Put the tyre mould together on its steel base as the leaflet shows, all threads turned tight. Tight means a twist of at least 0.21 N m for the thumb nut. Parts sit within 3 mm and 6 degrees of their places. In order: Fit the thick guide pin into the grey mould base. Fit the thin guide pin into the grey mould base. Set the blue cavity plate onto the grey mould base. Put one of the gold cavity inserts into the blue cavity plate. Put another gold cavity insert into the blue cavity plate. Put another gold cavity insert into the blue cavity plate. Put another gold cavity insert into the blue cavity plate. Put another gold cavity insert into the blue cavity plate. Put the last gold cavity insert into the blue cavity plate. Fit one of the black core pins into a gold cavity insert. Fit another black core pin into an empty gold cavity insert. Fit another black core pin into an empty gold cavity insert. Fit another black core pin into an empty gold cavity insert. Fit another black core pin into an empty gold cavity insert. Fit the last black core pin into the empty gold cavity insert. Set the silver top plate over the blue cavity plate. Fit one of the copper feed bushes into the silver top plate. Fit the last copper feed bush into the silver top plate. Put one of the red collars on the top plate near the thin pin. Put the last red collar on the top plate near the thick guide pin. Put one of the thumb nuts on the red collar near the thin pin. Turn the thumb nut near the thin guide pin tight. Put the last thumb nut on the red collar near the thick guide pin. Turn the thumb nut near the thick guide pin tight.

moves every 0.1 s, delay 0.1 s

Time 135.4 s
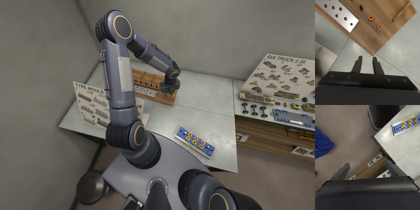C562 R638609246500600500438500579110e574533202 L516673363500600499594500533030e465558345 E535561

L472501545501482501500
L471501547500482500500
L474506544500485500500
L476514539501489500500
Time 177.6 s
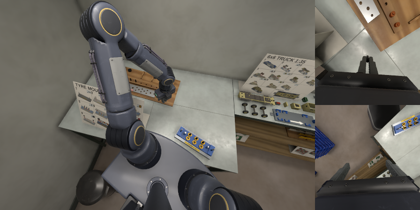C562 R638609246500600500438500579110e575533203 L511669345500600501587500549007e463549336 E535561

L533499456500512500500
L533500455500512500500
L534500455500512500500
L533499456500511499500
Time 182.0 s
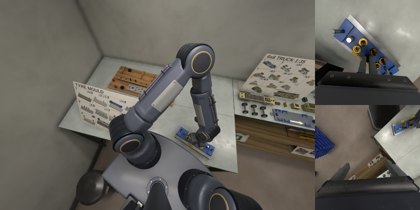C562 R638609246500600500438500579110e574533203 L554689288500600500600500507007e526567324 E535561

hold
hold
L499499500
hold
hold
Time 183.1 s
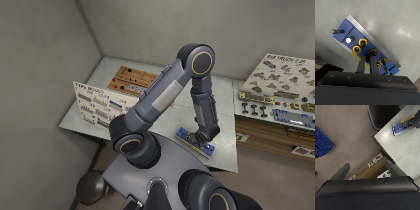C562 R638609246500600500438500579110e574533203 L554690288500600500600500507020e526567324 E535561

hold
L498497499
L498490499
L498480501
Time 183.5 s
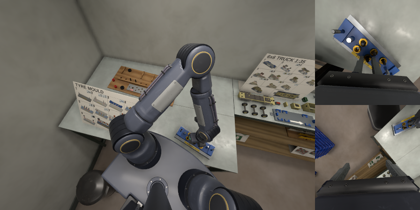C562 R638609246500600500438500579110e574533203 L554689288500600500600500507023e526567324 E535561

L495469505
L489466512
L479472524
L470482535
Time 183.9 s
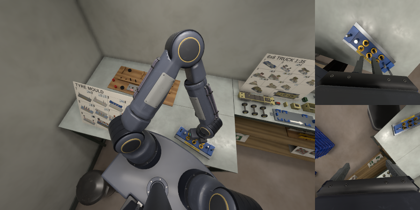C562 R637609246500600500438500579110e574533203 L551676292500600500600500507023e516559327 E535561

L466492539
L464497542
L464499542
L464500542500499500500
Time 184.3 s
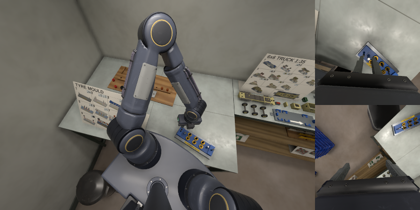C562 R638609246500600500438500579110e574533203 L536673310500600500600500507023e497554334 E535561

L464500542
L464499542501499501500
L464499542
L464499542500499500500
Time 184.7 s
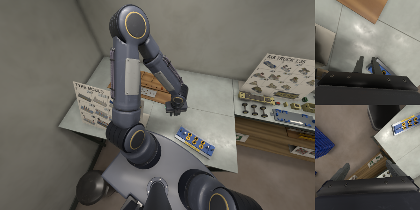C562 R638609246500600500438500579110e574533203 L521673328500600500600500508023e478552339 E535561

L465500542500499500500
L464500543
L465499542501499500500
L465499542
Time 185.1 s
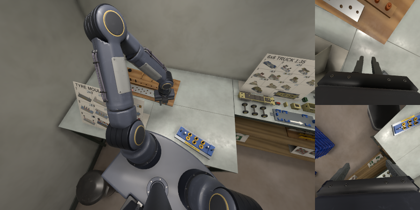C562 R638609246500600500438500579110e575533202 L506673347500600500600500510023e462552339 E535561

L464499542500499500500
L464500542
L465500541e476510502
L465499542
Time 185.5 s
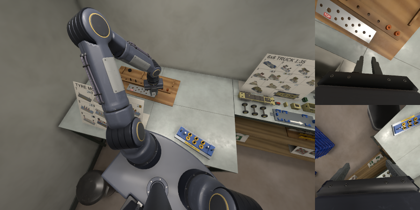C562 R638609246500600500438500579110e575533202 L491673366500600500599500511023e450554338 E535561

L464499542501499500500
L466499541
L464500542
L465500541500499500500
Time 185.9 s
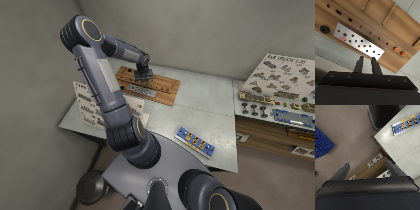C562 R638609246500600500438500579110e575533202 L476673384500600500599500512023e441559339 E535561

L465501541
L467505540
L472513534
L478521526
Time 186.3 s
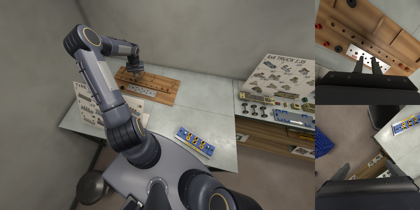C562 R638609246500600500438500579110e575533202 L461675402501600500599499513023e436568344 E535561

L486528516
L493531507
L498527501
L500520499
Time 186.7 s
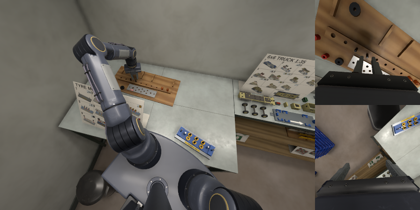C562 R638609246500600500438500579110e575533202 L456687408500600500599500513023e435579350 E535561

L501513499
L501507499
hold
L500500499
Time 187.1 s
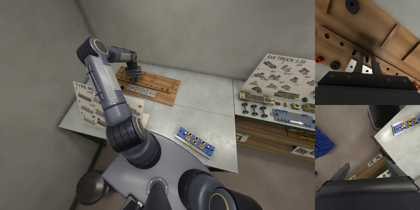C562 R638609246500600500438500579110e575533202 L456692408500600500599500513023e435583352 E535561

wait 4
L501498499
hold
hold
hold
L500499499500500500476
hold
hold
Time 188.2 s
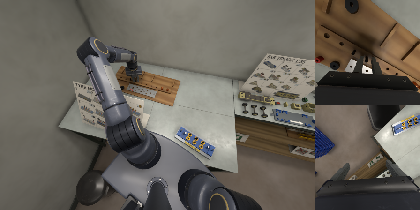C562 R638609246500600500438500579110e575533202 L456692408500600500599500513023e435583352 E535561

hold
hold
hold
hold
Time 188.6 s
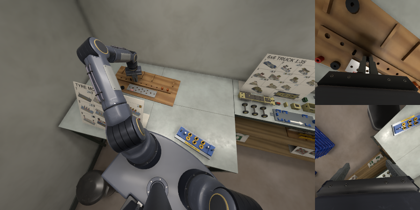C562 R638609246500600500438500579110e575533202 L456692408500600500599500513008e436583352 E535561

hold
L501492499
L501483498
L503467497
L505457493
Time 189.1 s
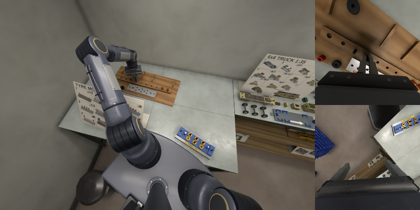C562 R638609246500600500438500579110e575533202 L456689408500600500599500513008e435581351 E535561

L511457485
L519462476
L527474467
L532487462
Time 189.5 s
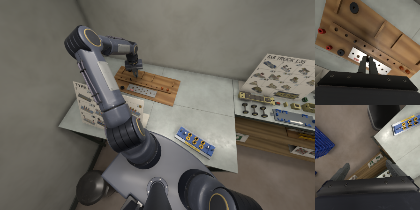C562 R638609246500600500438500579110e575533202 L461672402500600501599500513008e437567343 E535561

L535495459e509481489
L535498458500501500500e509485491
L535499457
L534499458
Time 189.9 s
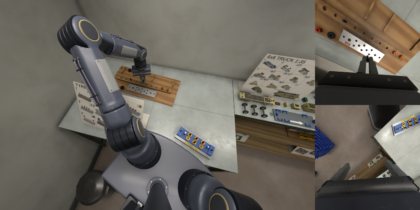C562 R638609246500600500438500579110e575533202 L476668385500600501599500512008e441558338 E535561

L535499457
L535500458499501500500
L536500458
L535500458
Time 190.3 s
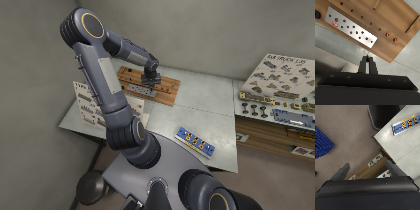C562 R638609246500600500438500579110e575533202 L491668367500600500599500512008e448553336 E535561

L535499458500501500500
L535499457
L534500458
L535500458
